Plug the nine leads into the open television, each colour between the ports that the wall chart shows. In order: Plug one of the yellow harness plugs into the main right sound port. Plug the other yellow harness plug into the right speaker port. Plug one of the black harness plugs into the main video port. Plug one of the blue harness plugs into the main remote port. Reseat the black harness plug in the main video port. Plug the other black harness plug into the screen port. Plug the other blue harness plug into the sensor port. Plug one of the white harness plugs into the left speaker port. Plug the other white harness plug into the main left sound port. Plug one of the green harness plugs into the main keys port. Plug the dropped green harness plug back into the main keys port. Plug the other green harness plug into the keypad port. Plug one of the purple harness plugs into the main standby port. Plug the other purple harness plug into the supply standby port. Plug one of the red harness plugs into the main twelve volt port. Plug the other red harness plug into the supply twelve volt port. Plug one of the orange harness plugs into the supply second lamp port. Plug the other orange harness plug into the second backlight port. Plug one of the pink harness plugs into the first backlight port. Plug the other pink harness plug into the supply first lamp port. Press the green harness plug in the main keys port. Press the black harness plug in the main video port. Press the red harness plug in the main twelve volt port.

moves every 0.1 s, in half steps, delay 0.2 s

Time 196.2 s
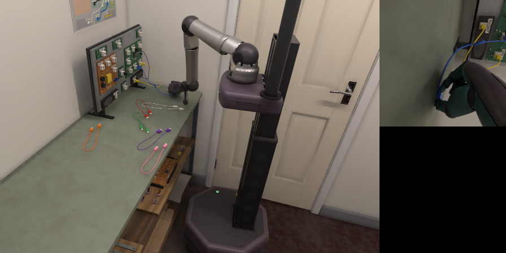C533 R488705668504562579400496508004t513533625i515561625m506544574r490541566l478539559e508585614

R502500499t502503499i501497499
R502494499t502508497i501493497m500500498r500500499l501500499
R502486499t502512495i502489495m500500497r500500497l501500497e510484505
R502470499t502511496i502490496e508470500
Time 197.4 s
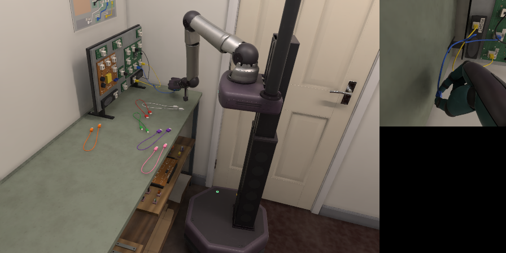C533 R488699668504562579400496508001t514535624i516560626m507544567r490541559l479540554e509579613

R489468462505494490500t501512496i501488496m500501498r500501498l500501498
R484454434511488480500
R485450415514484471500i502488496m500501498r500501498l500501498
R486452404516482464500m500500498r500501498
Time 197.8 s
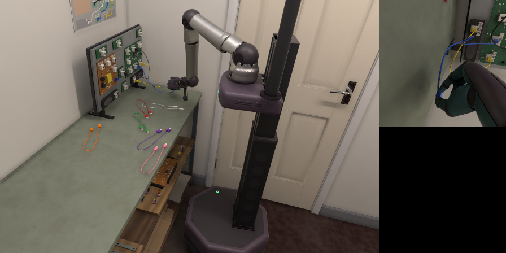C533 R487695663504560580400500505001t514536624i516559625m507545565r490542558l478541553e507575609

R485456402520480461500e453450399
R487460406520478461500t502514495i502485494
R486464410520478463500t502512497i502488496
R484468417520476463500
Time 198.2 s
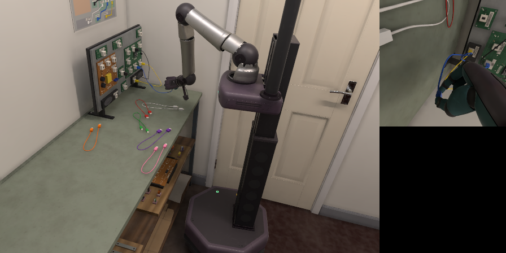C533 R484688648506550586402520495001t514536624i516559625m507545563r490543556l478542551e499567593

R480472420520476463500t502512496
R478476427520476463500
R475478430521476465500
R475480437521476465500
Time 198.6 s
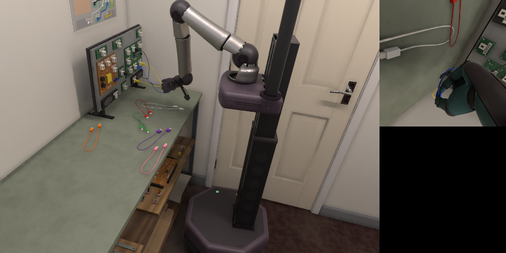C533 R481683635504539592410541486001t514536624i516559625m507545563r490543556l478542551e494562576

R472482442521474465500
R470486448521474465500e491496407
R468488455521474465500e494502410
R465492460521474467500e494508416
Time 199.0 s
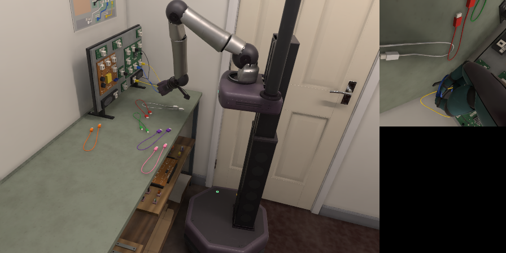C533 R476679626497528596423560480001t514536624i516559625m507545563r490543556l478542551e491560560

R463494465521472467500
R460496472521472467500
R458498479521472467500
R452502487521472467500
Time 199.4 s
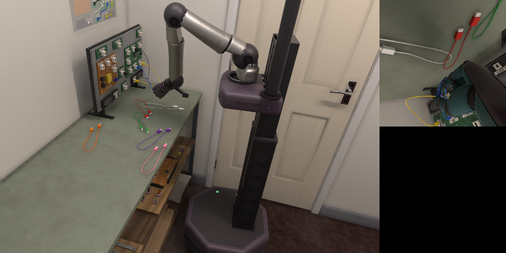C533 R469678620486518597440576477001t514536624i516559625m507545563r490543556l478542551e490562547

R450504492522470468500
R446508500522470468500
R443508506520470469500t502513495i502487495
R438512516520470469500t502512496i502488496
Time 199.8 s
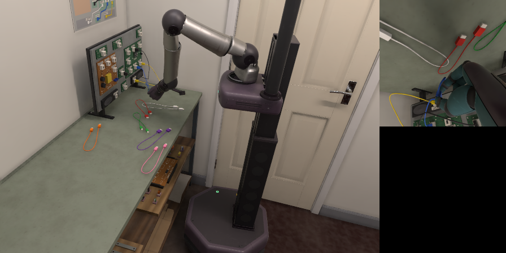C533 R461678618473510596458589479001t514536624i516559625m507545563r490543556l478542551e489567536

R433514522520468469500t502513496i502487496e488548487
R428518530520468469500t503516494i503484494
R422520538521466471500t503519493i503481492
R412522547521466471500t504521492i504479491
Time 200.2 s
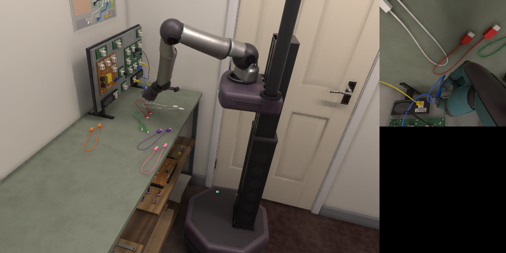C533 R449680621458505591478596484001t514536624i516559625m507545563r490543556l478542551e487575532

R405522551519468473500t504524491i505477490
R406516541513476480500t504526489i504475488
R418508525509484487500
R444502508
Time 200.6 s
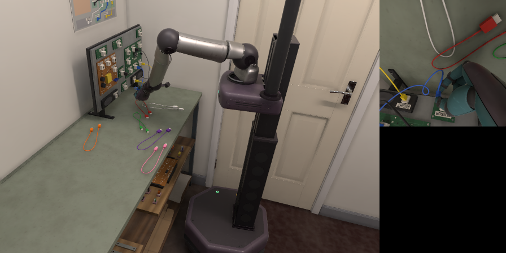C533 R434684628444504583495600492000t513537624i516558625m507545563r490543556l478542551e484586535

R471500502
Rt505519493i501482492r500501499l500500499
Rt506511497i500489496
hold
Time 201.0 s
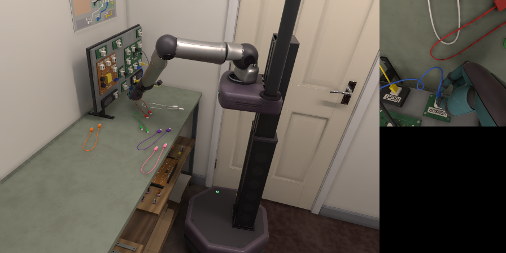C533 R426684629441504581498600494000t512537624i517558625m507545563r490543556l478542551e484590535

hold
Rt502513496
hold
R503498503
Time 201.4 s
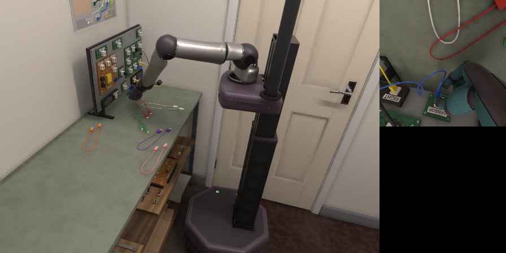C533 R426684629441504581498600494001t516536624i516558625m507545563r490543555l478542550e484590535

hold
hold
hold
hold
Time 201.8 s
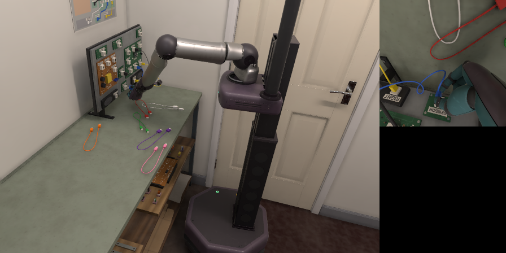C533 R426684629441504581498600494001t515536624i516559625m507545563r490543555l478542550e484590535

R499500502505496494500
R497502505510494491500
R495502504510494491500
R495502504507496494500
R494500502
R495498504
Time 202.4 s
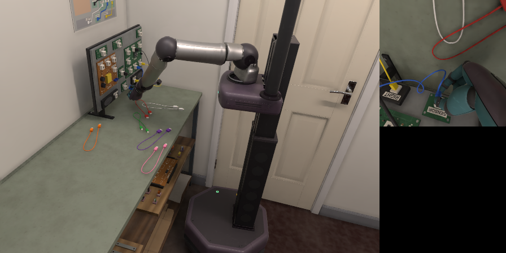C533 R425685630439503579502600498001t515536624i516559625m507545563r490543555l478542550e484593533

R495498506
R495498506
R493498504501500498500
R490498503501500496500
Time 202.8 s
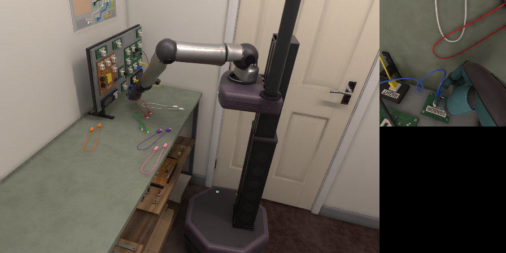C533 R424685630439503579503600499001t515536624i516559625m507545563r490543555l478542550e484594533

R489496503503500495500t501516494i502486495
R485496505503498495500t500518493i502484494
R483494507503498495500t501521492i503481492
R481494508501498496500t501523491i504478491
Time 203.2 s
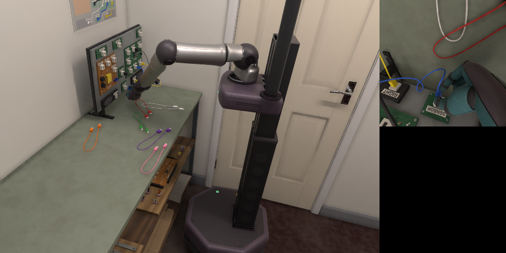C533 R424685630439504579506600500000t516536624i516558625m507545563r490543555l478542550e484595532

Rt501525489i505476489
Rt501526489i505475489
hold
Rt500526489
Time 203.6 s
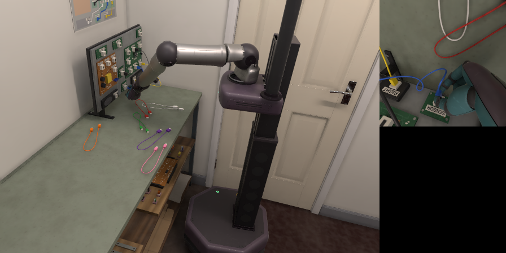C533 R423684630439505579508600500000t516537624i516558625m507545563r490543555l478542550e484596532

hold
hold
R489498503502504499500
R486498502504508499500
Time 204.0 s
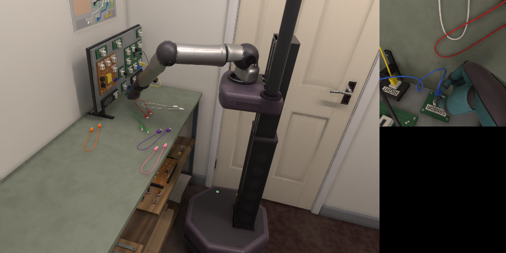C533 R423684631439505579509600500000t517537624i516558625m507545563r490543555l478542550e484596532

R484496501
R484496501
R487498504t499525489i505474488
R489496503
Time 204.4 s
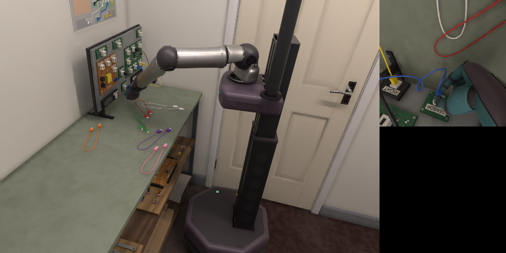C533 R421684630442505581510600501000t516537624i516559625m507545563r490543555l478542550e485601529

hold
R487496504
hold
hold
hold
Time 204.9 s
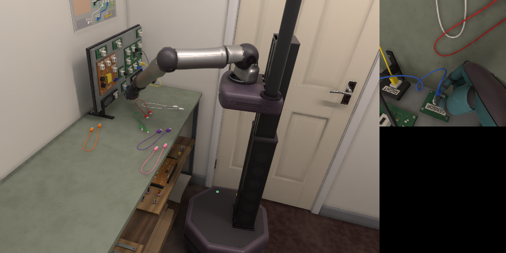C533 R421684631443505582510600501000t516537624i516559625m507545563r490543555l478542550e485601529

R497498503
R504500501t498525489
R505500503
Rt498519493i503480492
R501498502t500507498i501493498
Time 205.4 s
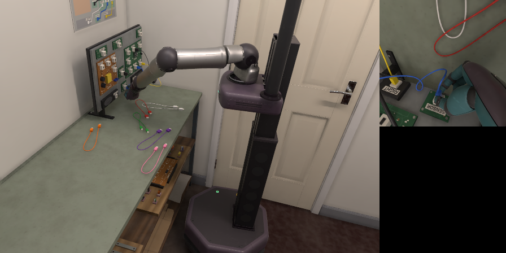C533 R422684630442504581509600502000t515537624i516559625m507545563r490543555l478542550e485601528

R499498502t501499500i500501500
Rt501497500i500503500
Rt501496500i500505500
R501498502t500492500i500507500m500499505r500498504l501499504
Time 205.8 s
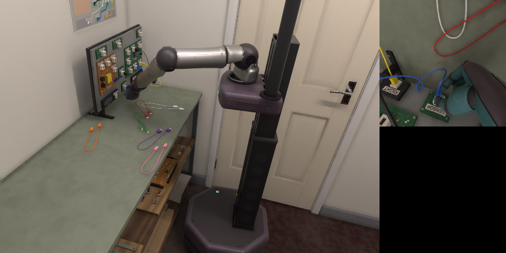C533 R422685631442504581509600502003t516535624i516561626m507545563r490543555l478542550e485600529

R504498499t499494500i499505500m500499504l501499503
R507498494i499502500m500499508r500498507l501498506
R513498488l500499502
R526498474i500499500m499501504r500500503l501498503
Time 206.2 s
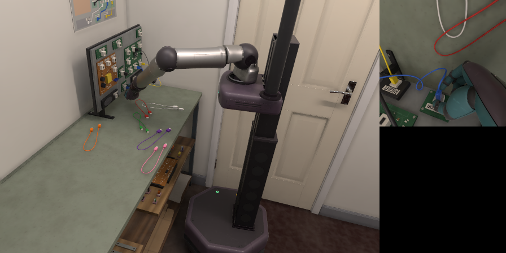C533 R421684630442504581509600502012t515528624i515567625m507543568r490541560l478540554e485600528

R538496459m499500502r500500502l501499503
R547496448m500500502r500500502
R549496446m500500502r500500502
R539498461m500500502r500500502
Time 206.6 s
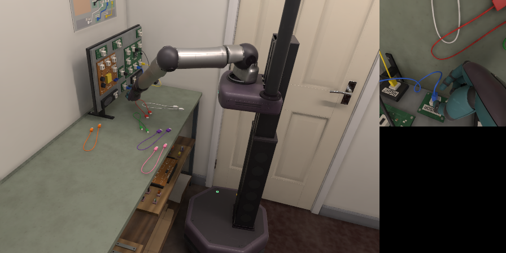C533 R426684625442504581509600502012t515528624i515566626m506543572r490541564l479538558e487598523

R523498479l500501501
Rr500499501
hold
hold
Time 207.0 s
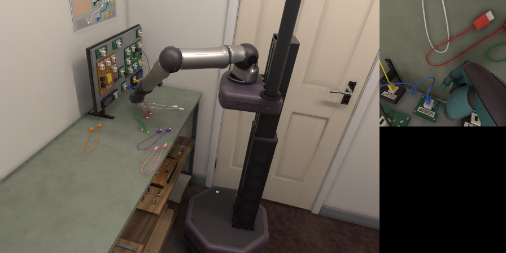C533 R431684619442504581509600502012t515528624i515566626m506543574r490541566l479539559e489597517

R525500494499504502500t500499500i500501500
R546500486494508508500
R567502480489514518500e507466489
R573500480485520527500e505458496
R573502480483524532500e503454503
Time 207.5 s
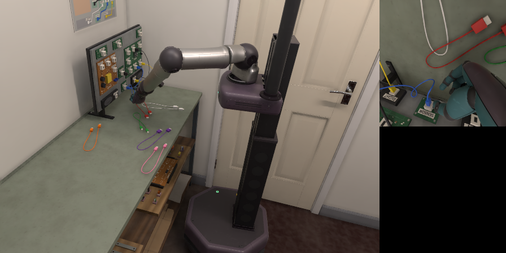C533 R435684618444504583507600500013t515527624i515567626m506543574r490540566l479539559e490594516

R570502483481528535500
R566502484480530537500
R563502487482530537500
R561502488482530537500
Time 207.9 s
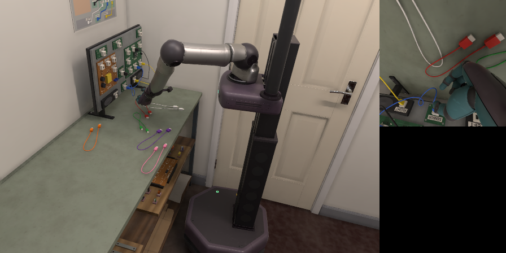C533 R446685615455503589489599491013t515527624i515567626m506543574r490540566l479539559e490587517

R557500489484530536500
R555500490484530536500
R552500491484532536500e499476517
R550500493483532534500e497478520
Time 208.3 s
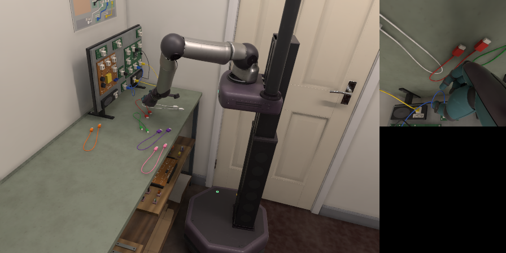C533 R456685613469505595467593485013t515527624i515567626m506543574r490540566l479539559e490582518

R550500493485532534500e497480520
R548500494486534536500
R546502495487534535500
R543500496487534535500
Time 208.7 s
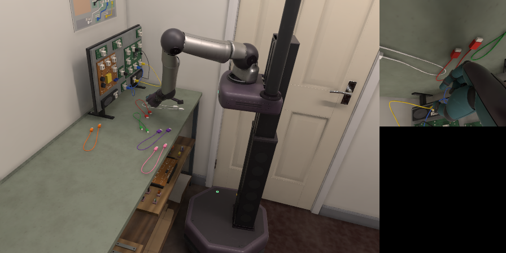C533 R465685611485509599447583485013t515527624i515567626m506543574r490540566l479539559e490579522

R541500498487534533500
R539500499489534533500
R539502499489536533500
R537500499489536534500
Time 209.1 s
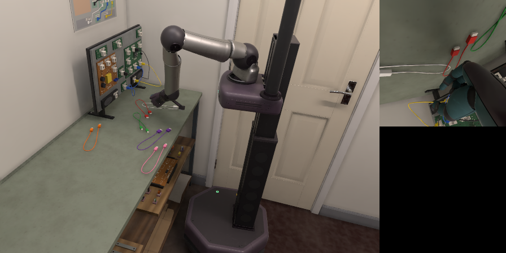C533 R472686610502515599429570491013t515527624i515567626m506543574r490540566l479539559e489577524

R535500498489536534500
R534500500491536534500
R534500502491538532500
R532500503493538531500
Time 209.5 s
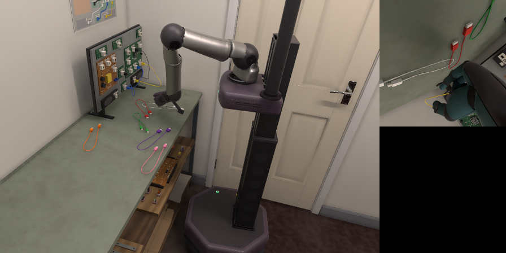C533 R478686610518523596417555503013t515527624i515567626m506543574r490540566l479539559e489576525

R530500503493540531500
R528502504495538531500
R526500505494540529500
R525500505494540529500
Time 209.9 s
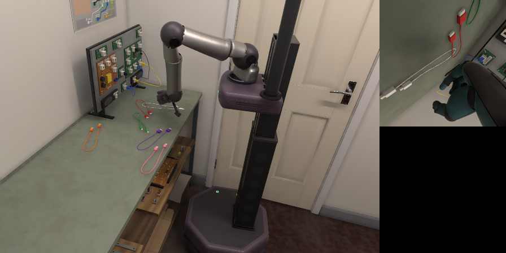C533 R484687610533531589410540520013t515527624i515567626m506543574r490540566l479539559e489575528

R523500506494540529500
R523502506494540529500
R521502508496540528500
R519500509496542528500
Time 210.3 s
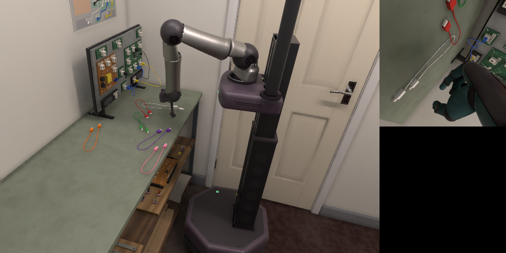C533 R488687610546540579411526538013t515527624i515567626m506543574r490540566l479539559e488573531

R517500509495542526500
R517502509497544526500
R516502510497544524500
R516502512499544523500
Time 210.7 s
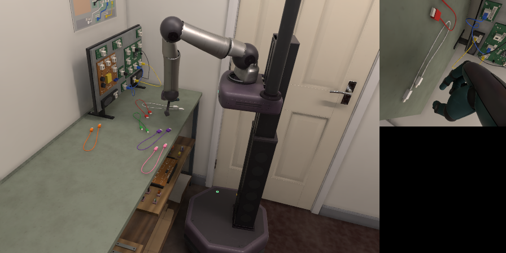C533 R491688611556550566420514558013t515527624i515567626m506543574r490540566l479539559e488571536

R514502512499544523500
R512502513499544523500
R510504514499544523500
R508504514498546521500
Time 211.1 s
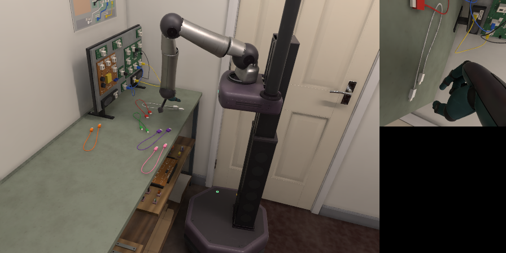C533 R494689612563559551435505576013t515527624i515567626m506543574r490540566l479539559e487569543

R508504514499546519500
R506504515499546519500
R506504515499546517500
R505506515499546517500e500502550
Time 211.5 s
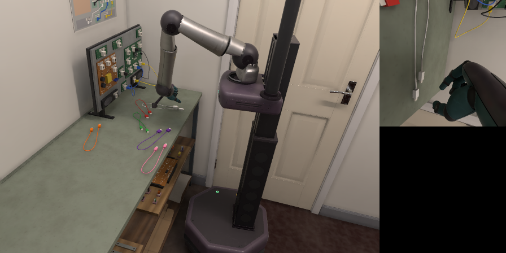C533 R495690613567567534456499590013t515527624i515567626m506543574r490540566l479539559e487568552

R503506516499548517500
R503508516500548515500
R503510516500548513500
R510516514499540511500
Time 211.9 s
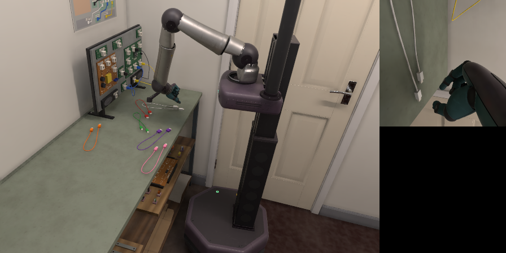C533 R495691615566573516481496598013t515527624i515567626m506543574r490540566l479539559e488568560

R518520511500530508500
R519516507
hold
R504502501
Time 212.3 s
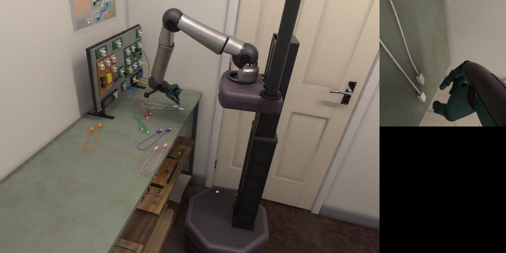C533 R497694616564577502503495600013t515527624i515567626m506543574r490540566l479539559e488571567

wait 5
R502500499
hold
hold
R503528497496496487500
R505552494495490476500e480570502
